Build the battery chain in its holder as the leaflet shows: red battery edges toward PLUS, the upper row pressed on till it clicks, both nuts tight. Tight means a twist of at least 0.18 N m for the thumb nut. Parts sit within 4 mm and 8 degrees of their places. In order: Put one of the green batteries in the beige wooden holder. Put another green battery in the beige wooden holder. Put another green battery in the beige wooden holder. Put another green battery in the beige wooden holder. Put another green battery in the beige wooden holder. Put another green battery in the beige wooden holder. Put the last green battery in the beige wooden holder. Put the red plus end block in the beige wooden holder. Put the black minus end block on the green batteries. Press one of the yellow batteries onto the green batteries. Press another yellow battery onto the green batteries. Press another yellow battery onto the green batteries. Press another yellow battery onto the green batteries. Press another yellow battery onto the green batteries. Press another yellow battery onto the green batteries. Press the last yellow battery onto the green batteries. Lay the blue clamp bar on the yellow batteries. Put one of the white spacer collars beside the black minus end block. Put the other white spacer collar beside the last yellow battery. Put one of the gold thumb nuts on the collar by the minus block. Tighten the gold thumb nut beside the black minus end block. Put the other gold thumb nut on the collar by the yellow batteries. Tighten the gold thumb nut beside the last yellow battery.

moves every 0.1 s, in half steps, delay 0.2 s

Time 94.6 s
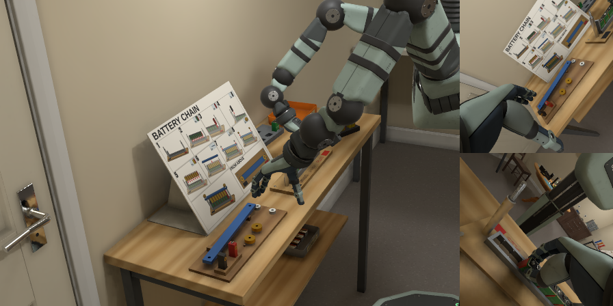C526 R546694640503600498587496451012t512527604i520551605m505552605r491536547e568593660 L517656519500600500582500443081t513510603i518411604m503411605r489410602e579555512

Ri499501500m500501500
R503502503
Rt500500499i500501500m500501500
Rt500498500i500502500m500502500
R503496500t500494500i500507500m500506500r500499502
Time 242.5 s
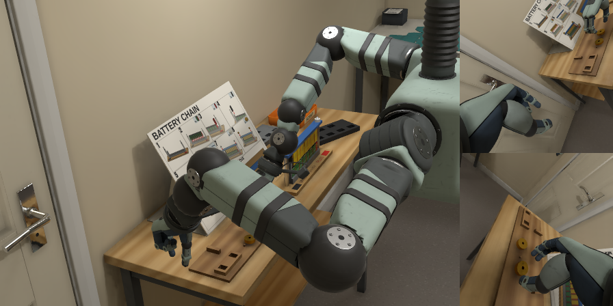C526 R505694553500600499414500449039t512513604i520566605m506566605r492534556e561602611 L465657469500600500565500424016t513481605i513440605m505464562r491466555e528618408

hold
hold
hold
R503498503
R503498503
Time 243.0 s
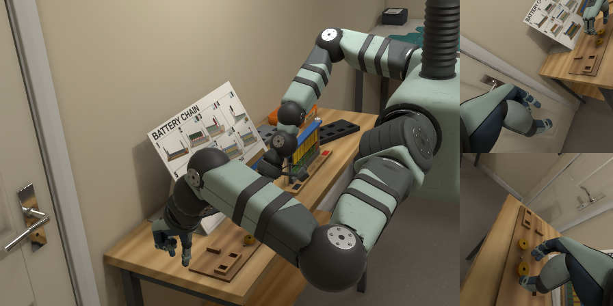C526 R504694553500600500414500449039t512513604i520566605m506566605r492534556e561602611 L465656469500600501565500424016t513481605i513440605m505464562r491466555e528618408

hold
hold
R504514502
R504528502
R503528500
R501520502500500500500t500502500i500499500m500499500
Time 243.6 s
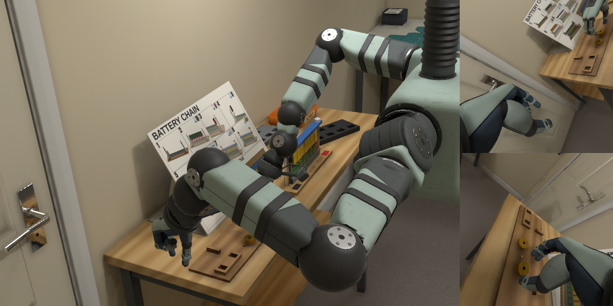C526 R505695554500600500414500449039t512513604i520566605m506566605r492534556e561602611 L465656469500600501565500424016t513481605i513440605m505464562r491466555e528618408

R503510500t500505500i500495500m500495500
R503502500t500508500i500492500m500492500
R503500500t500504500i500490500m500490500
R501500502t500503500i500496500m500496500
Rt500503500i500496500m500497500
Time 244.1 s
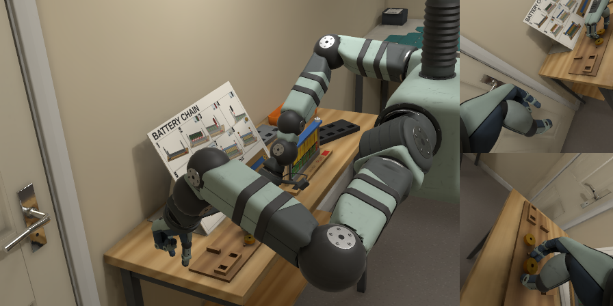C526 R505700554500600500414500449028t512519604i520560605m506559605r492534556e560606610 L465656469500600500565500424016t513481605i513440605m505464562r491466555e528618408

R503496500
R503484500t501505499m499497500
R501468502t502518495i499492498m499492497r500500498e509484508
R503452503t503528489i498486495m499487494
R509442511499498498500t503526490r500500497
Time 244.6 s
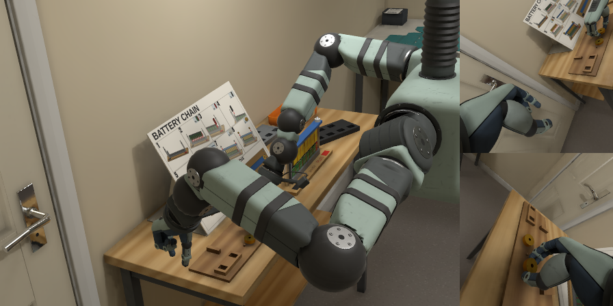C526 R504698554500600500414500449022t513521604i520556605m505555605r492534556e560605610 L465657469500600500565500424016t513481605i513440605m505464562r491466555e528618408

R518440534499486498500t502524491i498485495m500488495
R528446562500474500500t502522493i498486496m500489496r500500498
R534452583500460500500t502519494i498489497m500490497r500500498
R538456593499450498500t502518494i498490497m500492497r500500498
R539458592499444498500t501514496i498492498m500494498r500500498
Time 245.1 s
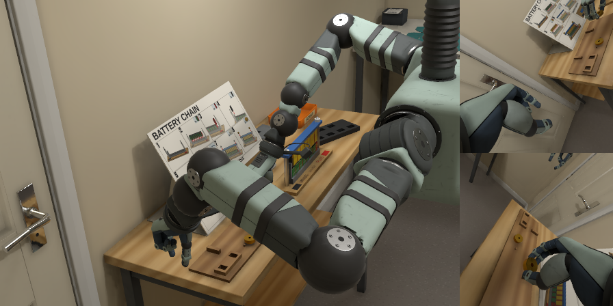C526 R510683566500600500425500433019t512523604i521555605m505554605r492534551e573593620 L465656469500600501565500424016t513481605i513440605m505464562r491466555e528619408

R535458587500442500500t501510497i499494498m500495498r500500498e541480521
R535458587500442500500t501508498i499495498m500496498r500501498
R537460589500444500500t501507499i499495499m500497499r500501498
R537462586502448499500t501508499i499495499m499496499
R534462583502454499500t501513497i499493498m499495498r500501499
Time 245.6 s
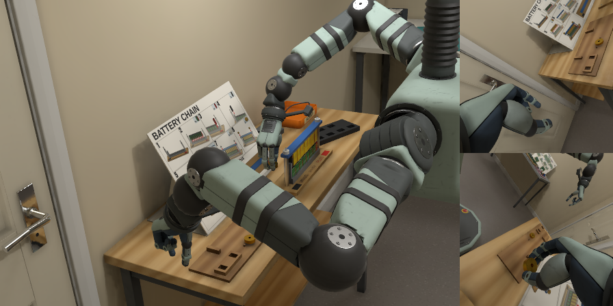C526 R518672589499600499465499406020t512522604i520555605m506554605r492534549e583587625 L465656469500600501565500424016t513481605i513440605m505464562r491466555e528618408

R528468572502464499500
R524478561502474499500t501511497i499494498r500501499
R519498542502484499500m500496499
R511512522500492500500t501510498
R506512511
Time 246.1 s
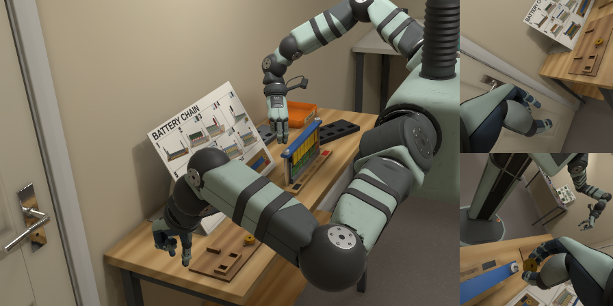C526 R526665608500600500499500400020t512522604i520555605m505554605r492536547e585580623 L465656469500600500565500424016t513481605i513440605m505464562r491466555e528618408

hold
hold
hold
Ri499495499
Rt501509498m500497499
R505502496
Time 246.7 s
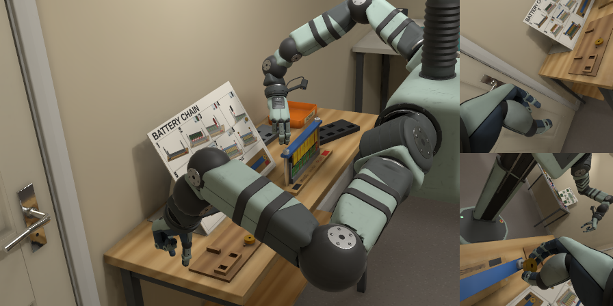C526 R526667610500600500502500400020t512521605i520555605m505554605r492536547e584581622 L465656469500600501565500424016t513481605i513440605m505464562r491466555e528618408

R508504494501500502500t501508498
R509504492503500503500
R508504491503500503500i499495499
R506506492
R506506495501500502500
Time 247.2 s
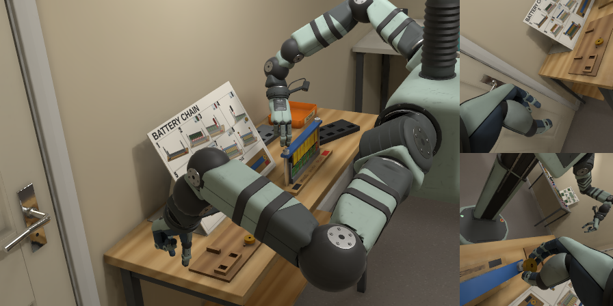C526 R527668609498600501502501400020t512521605i520555605m505554605r492536547e585580623 L465656469500600500565500424016t513481605i513440605m505464562r491466555e528618408

R506506498
R503506500
R503506500
R503506500
R503506500
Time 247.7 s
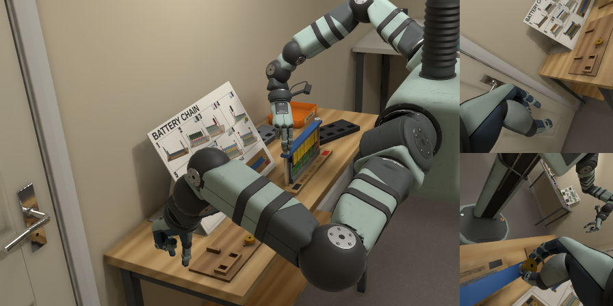C526 R528670608498600502501502400020t512521604i520555606m505554605r492536547e585581623 L465656469500600500565500424016t513481605i513440605m505464562r491466555e528618408

R503504500
hold
R503498500
Rt501510498
hold
hold
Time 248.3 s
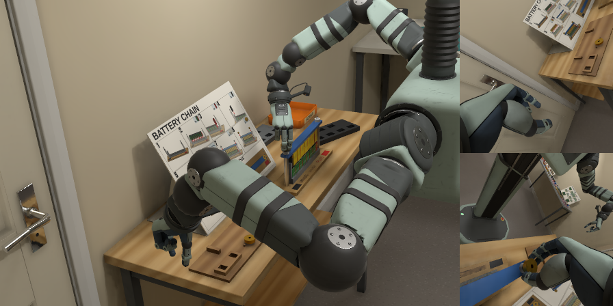C526 R528670608498600502501502400020t512521605i520554605m505554605r492536547e584581623 L465656469500600501565500424016t513481605i513440605m505464562r491466555e528618408

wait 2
R504500499498504501500
R504502499497522500500t501514496i499494498m500495498
R503504497496548495500t502517496i499493498
R503504497497578497500m500495498
R504504499497600500500
R506504498498608501500
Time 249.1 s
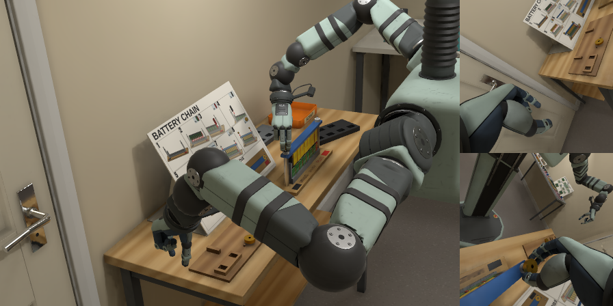C526 R528671608500600500475500403019t510521604i520553605m505553605r492536547e594583628 L465656469500600500565500424016t513481605i513440605m505464562r491466555e528618408

R505504496497612500500t505516496
R505504496497612500500e544516513
R505504496500610500500
R505504496500600500500t507516496m500493498
R506504495498590501500e453482484
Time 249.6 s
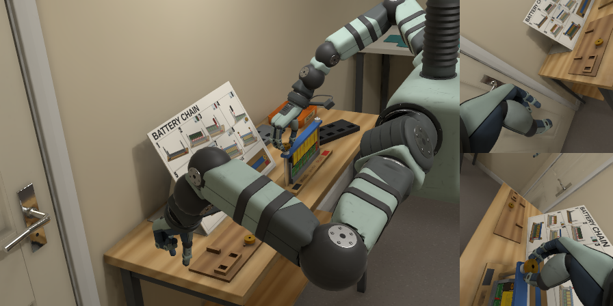C526 R528671608500600500407500462019t509522604i520553605m505554605r492536547e609586634 L466656469500600500565500424016t513481605i513440605m505464562r491466555e528618408

R505504493498586501500e428474471
R503502495500582500500t507515496i498492497m500492497e401462452
R503502495500580500500
R502502493500582500500
R502500493500586500500
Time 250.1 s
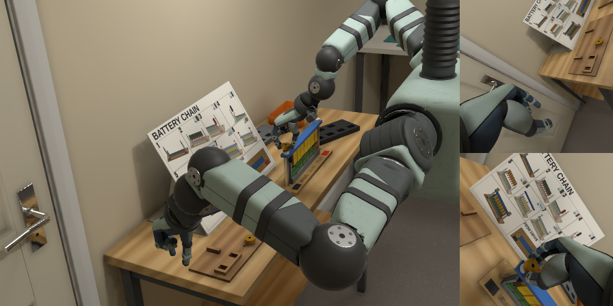C526 R528671608499600500411499546019t510523604i520555605m505555605r492536547e595579627 L466656470500600500565500424016t513481605i513440605m505464562r491466555e528618408

R502500493498590501500e403486406
R501500494498600501500e413482390
R501500494498608501500e425486383
R499498496498610501500e439504400
R499498496498610501500e448522424
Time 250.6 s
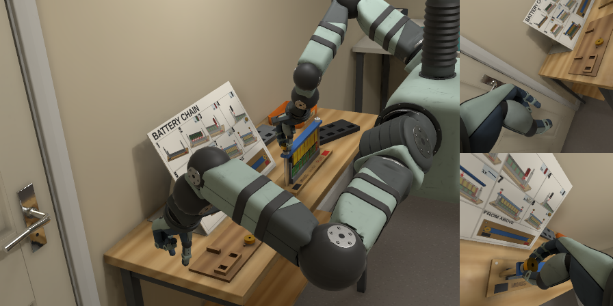C526 R528671608500600499476500597019t512523604i519556605m505555605r492536547e568572603 L465656469500600500565500424016t513481605i513440605m505464562r491466555e528618408

R497498497498612501500t502513496i499489497e456534443
R499498498498612501500e461544462
R499498498498610501500e464550475
R499498498500600503500e472546484
R500498497500560503500
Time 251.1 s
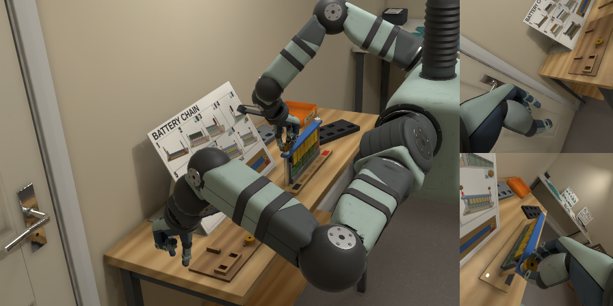C526 R528671608500600500573500568019t513523604i519556605m505555605r492536547e555578585 L465656469500600500565500424016t513481605i513440605m505464562r491466555e528618408

R500498497
hold
R499498498500500500500
hold
hold
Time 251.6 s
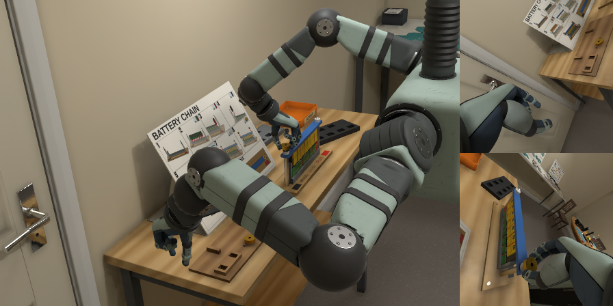C526 R528671608499600500596500528019t514523604i520556605m505555605r492536547e552583584 L466656469500600500565500424016t513481605i513440605m505464562r491466555e528618408

R503500500t500509498i499492498m500494498
R507502502498498501500t500503499i500498499m500498499
R505502503498496501500t501500500i500501500m500501500
R504502502500492500500t501500500
R504502502500474500500i500501500m500502500
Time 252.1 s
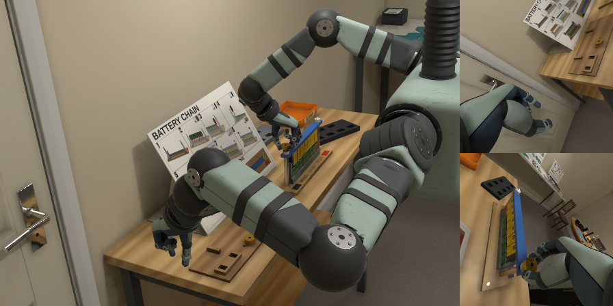C526 R528672608500600500596500529021t513522604i520556605m505554605r492536547e552583584 L465657469500600501565500424016t513481605i513440605m505464562r491466555e528618408

R504500502500452500500t500500499i500502500
R503498500503422500500t499497500i500504500m500504500
R502498499503398500500t499495500i500505500m500507500r500499503
R503498497500390500500t499495500r500498505e529442476
R503498500500388500500t499497500m500503500r500498506
